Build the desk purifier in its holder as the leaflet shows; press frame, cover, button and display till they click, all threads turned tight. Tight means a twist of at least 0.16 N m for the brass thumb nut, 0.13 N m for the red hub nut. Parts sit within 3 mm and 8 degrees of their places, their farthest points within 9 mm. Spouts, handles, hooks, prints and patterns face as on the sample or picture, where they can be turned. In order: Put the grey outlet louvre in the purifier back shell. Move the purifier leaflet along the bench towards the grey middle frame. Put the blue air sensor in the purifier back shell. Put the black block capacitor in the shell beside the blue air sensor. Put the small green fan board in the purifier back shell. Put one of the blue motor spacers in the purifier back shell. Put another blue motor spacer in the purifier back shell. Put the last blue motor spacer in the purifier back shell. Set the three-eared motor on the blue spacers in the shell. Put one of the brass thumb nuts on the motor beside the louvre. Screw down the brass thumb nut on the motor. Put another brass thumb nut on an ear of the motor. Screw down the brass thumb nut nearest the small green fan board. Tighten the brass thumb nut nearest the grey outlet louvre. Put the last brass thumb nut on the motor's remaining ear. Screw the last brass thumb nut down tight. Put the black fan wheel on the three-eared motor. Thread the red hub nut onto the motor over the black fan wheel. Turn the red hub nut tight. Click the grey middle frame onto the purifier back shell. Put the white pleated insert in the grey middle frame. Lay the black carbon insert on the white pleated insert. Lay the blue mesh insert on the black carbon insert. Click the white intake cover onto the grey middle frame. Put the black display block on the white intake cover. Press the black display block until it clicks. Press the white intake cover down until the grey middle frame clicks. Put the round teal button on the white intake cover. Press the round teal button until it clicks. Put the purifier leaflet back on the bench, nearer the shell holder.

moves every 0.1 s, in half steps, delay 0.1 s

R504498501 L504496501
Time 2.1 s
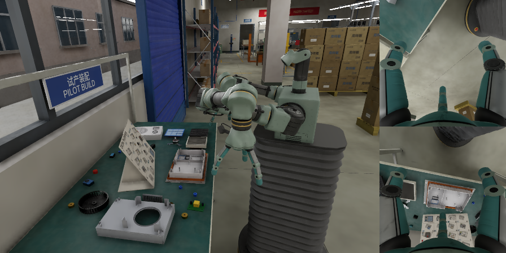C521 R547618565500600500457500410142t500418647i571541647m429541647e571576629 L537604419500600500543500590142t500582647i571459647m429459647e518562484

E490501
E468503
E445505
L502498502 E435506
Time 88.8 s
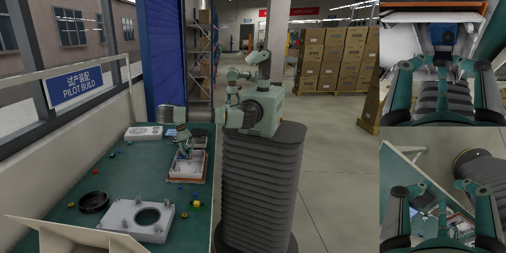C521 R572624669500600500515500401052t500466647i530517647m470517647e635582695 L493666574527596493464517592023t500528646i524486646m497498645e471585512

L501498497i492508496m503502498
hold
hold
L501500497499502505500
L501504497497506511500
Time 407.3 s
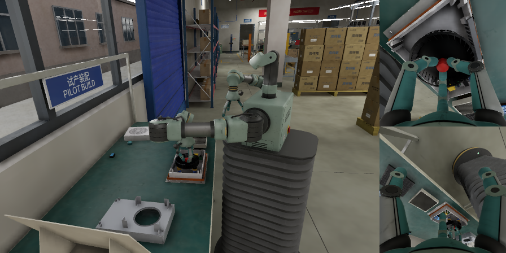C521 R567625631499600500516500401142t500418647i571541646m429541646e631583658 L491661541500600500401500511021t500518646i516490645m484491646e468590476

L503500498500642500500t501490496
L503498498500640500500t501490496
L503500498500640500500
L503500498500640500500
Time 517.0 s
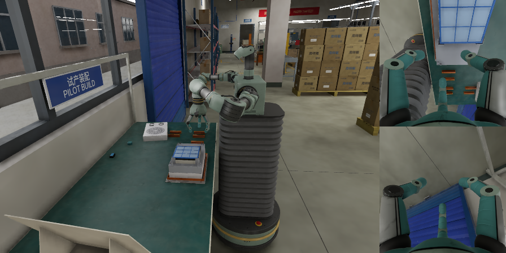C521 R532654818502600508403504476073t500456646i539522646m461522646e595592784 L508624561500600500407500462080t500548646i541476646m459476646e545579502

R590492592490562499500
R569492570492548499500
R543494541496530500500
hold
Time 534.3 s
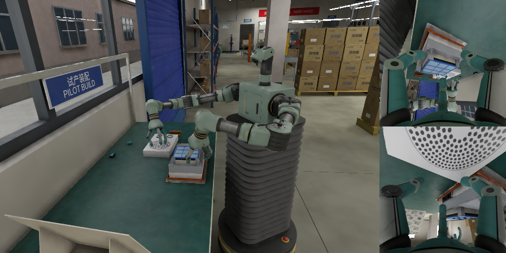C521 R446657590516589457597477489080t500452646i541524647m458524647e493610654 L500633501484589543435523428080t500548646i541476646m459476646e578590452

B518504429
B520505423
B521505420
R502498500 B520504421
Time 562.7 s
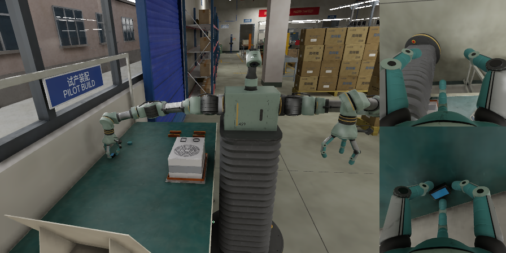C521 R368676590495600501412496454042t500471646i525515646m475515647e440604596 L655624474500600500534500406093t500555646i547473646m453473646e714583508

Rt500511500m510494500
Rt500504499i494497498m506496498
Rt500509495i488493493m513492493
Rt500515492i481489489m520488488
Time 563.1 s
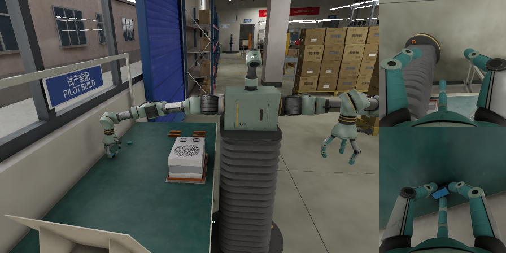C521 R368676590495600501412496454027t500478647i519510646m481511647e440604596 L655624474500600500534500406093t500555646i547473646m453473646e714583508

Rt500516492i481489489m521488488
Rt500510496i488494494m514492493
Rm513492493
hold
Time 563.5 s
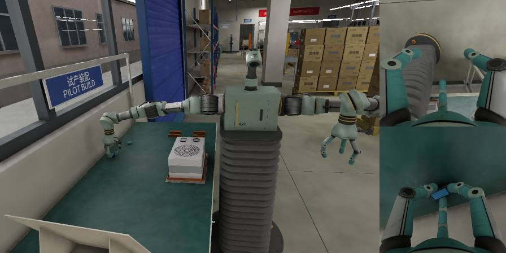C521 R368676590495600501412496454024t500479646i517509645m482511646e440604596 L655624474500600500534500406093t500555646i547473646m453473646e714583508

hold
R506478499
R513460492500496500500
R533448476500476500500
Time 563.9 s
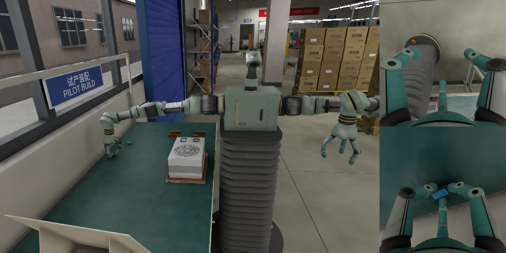C521 R369675590495600501412496454024t500479646i517509645m482510646e440604596 L655624474500600500534500406093t500555646i547473646m453473646e714583508

R553444457500456500500
R577442438500434500500e538472578
R593442423500422500500t500512495i488493494m514490492e535470570
R604442414498416500500t500513494i486492493m516489491e534474560
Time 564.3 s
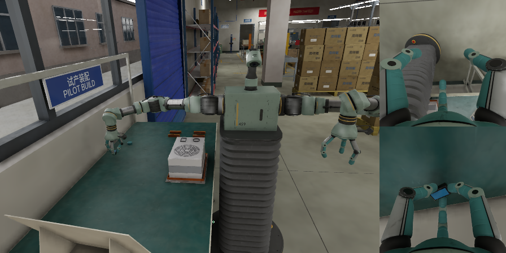C521 R377666583494600500426496433024t500479646i517509645m482510646e444599606 L655624474500600500534500406093t500555646i547473646m453473646e714583508

R609442409500412498500t500515493i484491491m518488489e528470547
R611442407500412498500t500516493i483490491m519487489
R611444407500412498500
R609444407500412498500
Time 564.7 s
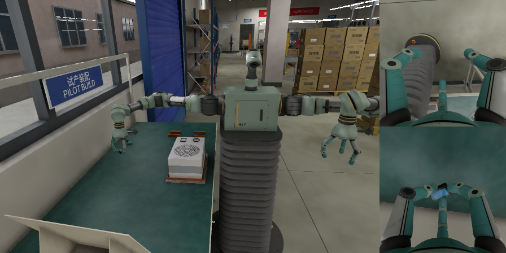C521 R392659570495600498460496408024t500479646i517509645m482510646e450594615 L655625474500600500534500406093t500555646i547473646m453473646e714583508

R609444409500412498500
R609444409500412498500
R609444409498412498500e487476481
R609444409498412498500e480482468
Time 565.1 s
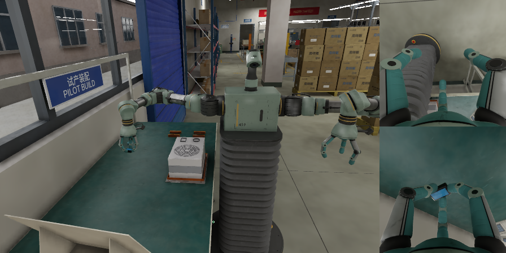C521 R412649552497600496515497401024t500480646i517509645m482510646e450588615 L655624474500600500534500406093t500555646i547473646m453473646e714583508

R607444409498412498500
R607446409500412500500
R607450409500412500500t500514493i485491492m517487490
R609460409500412500500t500511495i490494495m512490493
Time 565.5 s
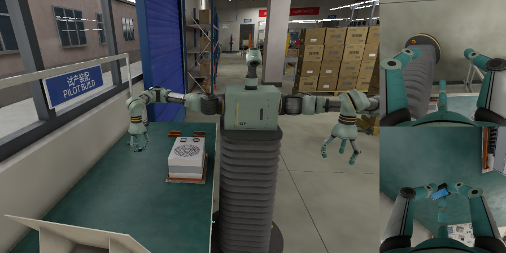C521 R429640537499600495560496420024t500480646i517509645m482510646e446584610 L655625474500600500534500406093t500555646i547473646m453473646e714582508

R611474407500412498500i489494495m513489493e458500407
R613486407500412498500i490494495m513490493e456512395
R613494405500412498500
R613496405500414500500
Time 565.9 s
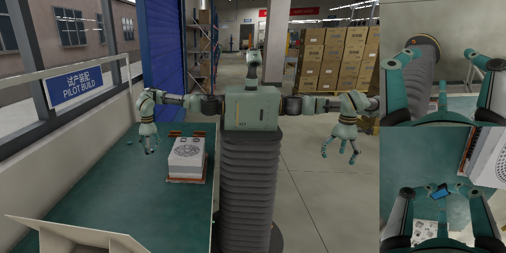C521 R447636522502600496591496459024t500479646i517509645m481510646e440583596 L655625474500600500534500406093t500555646i547473646m453473646e714583508

R613498405500414500500
R615498404498414498500
R615498404498412498500
R615498404498412498500
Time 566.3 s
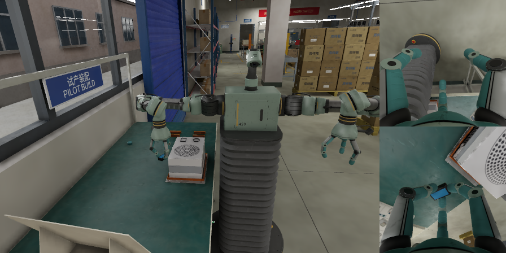C521 R466636506504600497600496507024t500479646i517509645m481510646e434587573 L655624474500600500534500406093t500555646i547473646m453473646e714583508

R615498404500412500500e513526321
R612498403500412500500e529516321
R612496403500412500500
R613498405500414500500
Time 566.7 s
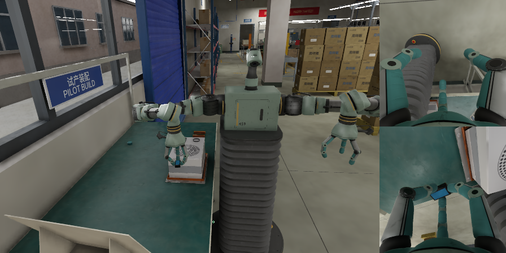C521 R484636489505600500584496555024t500479646i517509645m481510646e435592545 L655624474500600500534500406093t500555646i547473646m453473646e714583508

R611498409498416500500
R597498421498428500500
R577496438498442498500
R547496462500462498500
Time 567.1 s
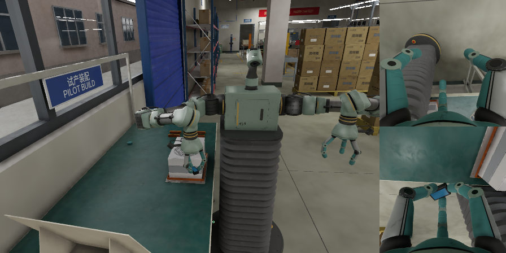C521 R501636475505600502551496586024t500479646i517509645m481510646e444592519 L655625473500600500534500406093t500555646i547473646m453473646e714582508

hold
hold
R500498500
hold
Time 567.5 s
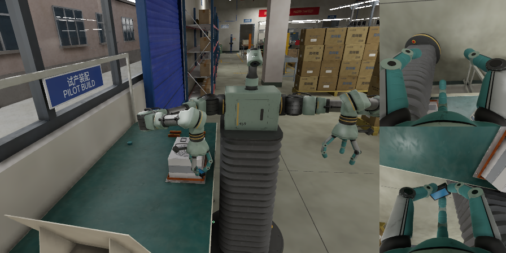C521 R506636471505600503540495592024t500479646i517509645m481510646e448591512 L655625474500600500534500406093t500555646i547473646m453473646e714582508

Ri491493496
B499501498
B497505487
B493511471
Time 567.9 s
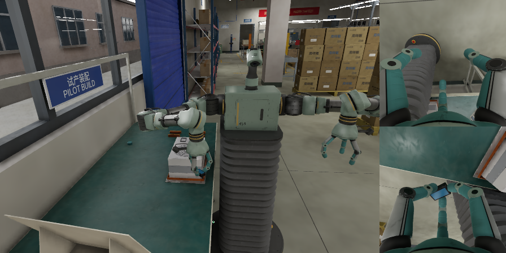C521 R506636471505600503540495591025t500479646i517509646m482510646e449591512 L655625473500600500534500406093t500555646i547473646m453473646e714582508

R501496506 B490517454
B487522441
B485525432
B484527428
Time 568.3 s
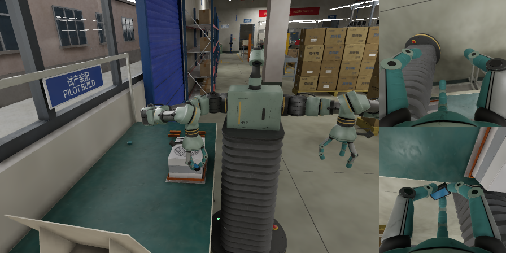C521 R501636486506600502552495585025t500479646i517509646m482510646e450591530 L649624467500600500521500402093t500555646i547473646m453473646e713582496

B484527429
B485525434
B487521444
B491515458
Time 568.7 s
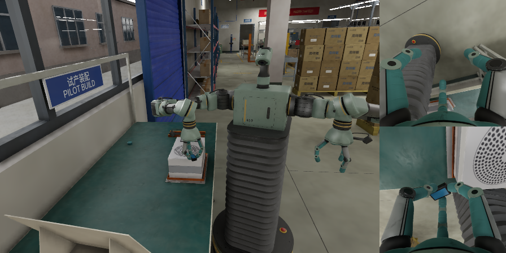C521 R499636507506600501568496573025t500479646i517509646m482510646e457591561 L641625460499600500501500400093t500555646i547473646m453473646e708582475

Ri490494495m512489492 B495508476
B497502488
B494496486
B487490471
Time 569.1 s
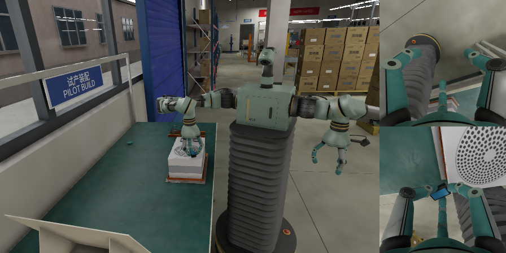C521 R498636514506600501573495568025t500479646i517509646m482510646e462591574 L637625458500600500495500400093t500555646i547473646m453473646e705582467

R501496509498500501500 B479484453
B473481439
B468479431
B467478428
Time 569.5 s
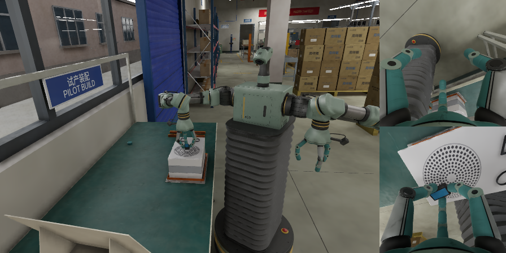C521 R491636535505600500580496560025t500479646i517509646m482510646e462591600 L623625464499600500483500401093t500555646i547473646m453473646e691582465

B468479430
B472481436
Rt499512494i491494496m512489493 B476484447
B483488461
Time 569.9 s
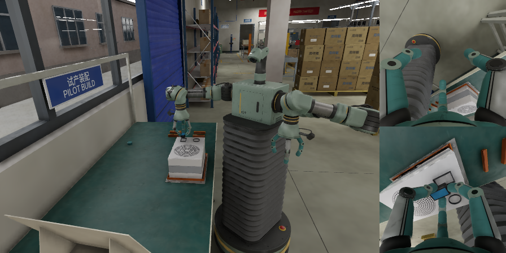C521 R486636574505600498590496543025t500479646i517509646m482510646e470591642 L601624479500600500464500407093t500555646i547473646m453473646e668582465

B491494479
hold
hold
hold
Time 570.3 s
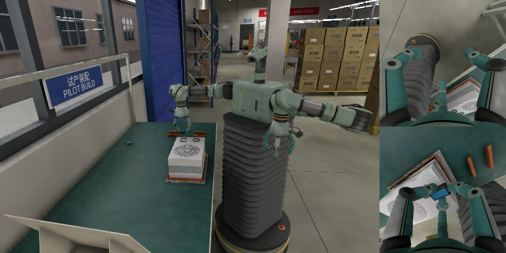C521 R486636588505600498593496536025t500479646i517509646m481510646e475591657 L593624484500600500458500409093t500555646i547473646m453473646e659582466

Rt499513494i490494495m513489493
hold
Rt499514494i490493495m514488492
hold
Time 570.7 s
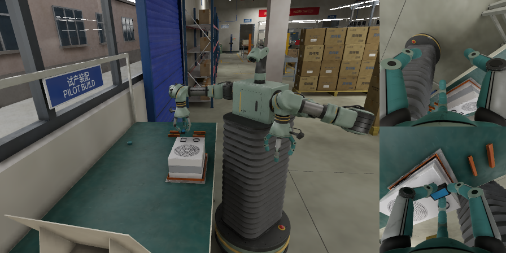C521 R486636587505600498593496536025t500479645i517509646m481510646e475591657 L593625484500600500458500409093t500555646i547473646m453473646e660582466

hold
hold
hold
hold
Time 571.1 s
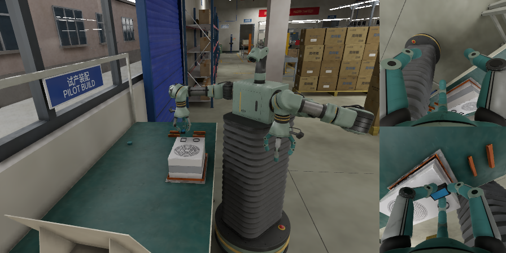C521 R486636587505600498593496536024t500479646i517509646m481510646e475591657 L593625484500600500458500409093t500555646i547473646m453473646e660582466

hold
R503494487
R503492470500498500500
R503490447500496500500
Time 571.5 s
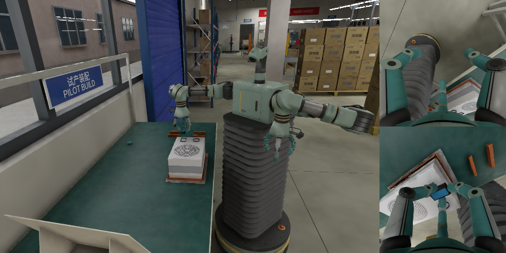C521 R486636587505600498593496536024t500479646i517509646m481510646e475591657 L593625484500600500458500409093t500555646i547473646m453473646e660582466

R503494437500494500500
R503504450
R503516472
R503524492
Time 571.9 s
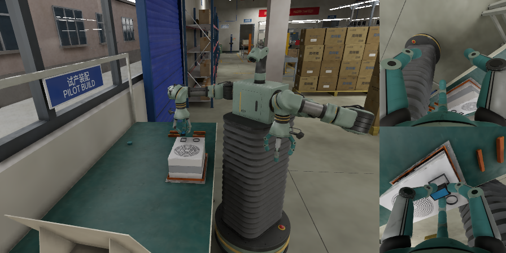C521 R486636577505600499592496539024t500479646i517509646m481510646e473591647 L593625483500600500458500409093t500555646i547473646m453473646e660582466

R502524501
R502516504
R500508503
hold
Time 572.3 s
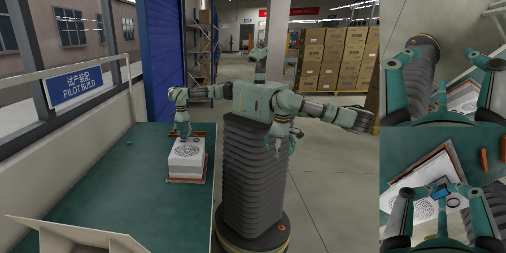C521 R487639577505600498592496539024t500479646i517509646m481510646e473593646 L593625484500600500458500409093t500555646i547473646m453473646e660582466

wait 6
R500498503
R499498504
hold
hold
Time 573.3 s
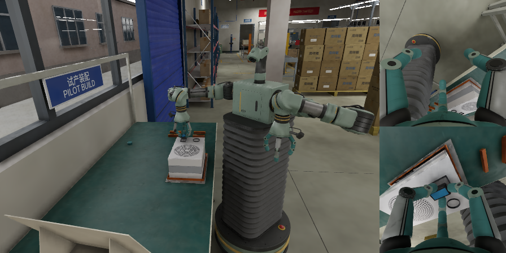C521 R487640577505600498592496539024t500479646i517509646m481510646e473593647 L593625484500600500458500409093t500555646i547473646m453473646e660582466

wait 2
R500502503
R498506506500498500500t499514493i491493495
R498510509499498502500
R497512510
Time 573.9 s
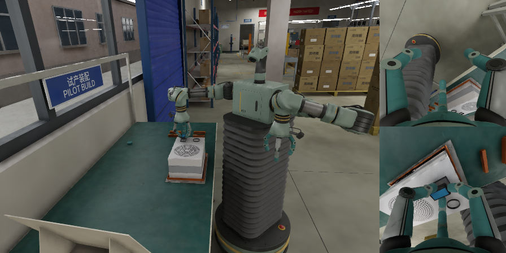C521 R486640577505600498592496539024t500479646i517509646m481510646e473594647 L593625484500600500458500409093t500555646i547473646m453473646e660582466

R500512507
R499512504
R500512503
R500510503
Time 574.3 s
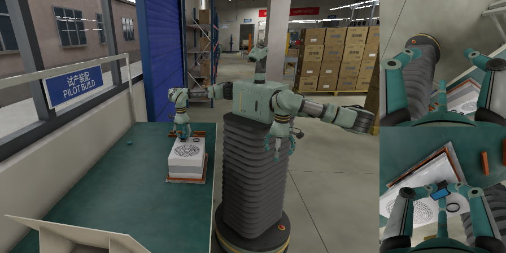C521 R486642578505600498592497540024t500479645i517509646m481510646e474595648 L593625484500600500458500409093t500555646i547473646m453473646e660582466

Rt499515493i490492495m516487491
R500506503t499516492i488491493m518486489
Rt499517492i487491493
Rt499517492
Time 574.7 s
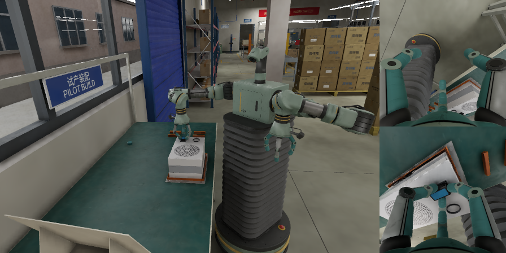C521 R486644578505600498592497540024t500480645i517509645m481510646e474596648 L594625484500600500458500409093t500555646i547473646m453473646e660582466

Rt499517492
R500498503500500500500
hold
hold
Rt499517491m519485488
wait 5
Rt499509496i493496497m510492495
Rt500499500i499500500m501500500
Rt500499500i501501500m499501500
Rt500498500i502501500m498501500
Rt500497500i503502500m497501500
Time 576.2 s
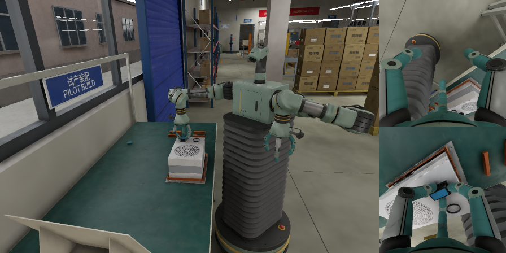C521 R486643578505600498592497540027t500478645i518510646m480511646e474596648 L593625484500600500458500409093t500555646i547473646m453473646e660582466

hold
Rt500499500i502501500m498501500
Ri503501500
R502492501t500498500i503502500m499501500
R500482503t500497501
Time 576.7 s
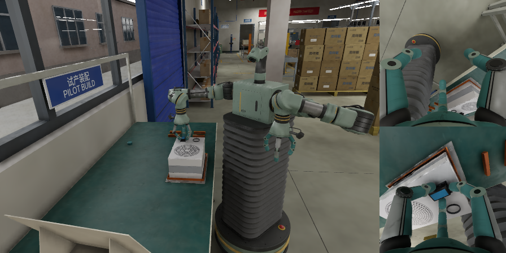C521 R486644578505600498592497540033t500476645i521511646m477512646e474596648 L593625484500600500458500409093t500555646i547473646m453473646e660582466

R501474498502500504500i502502501m499501501
R503474490504500508500
R504480485506500509500
Rt500499500
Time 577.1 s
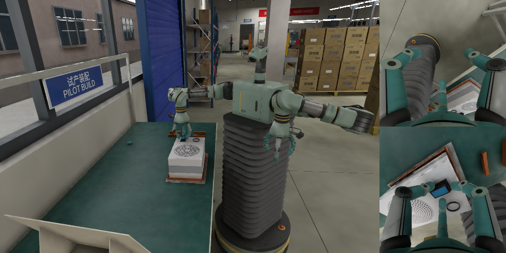C521 R486641578503600498592498540038t500473646i524513646m476513647e473593647 L593625484500600500458500409093t500555646i547473646m453473646e660582466

R502494494
hold
Rt500508500i492496500m508496500
R502498504t500511500i489494500m511494500
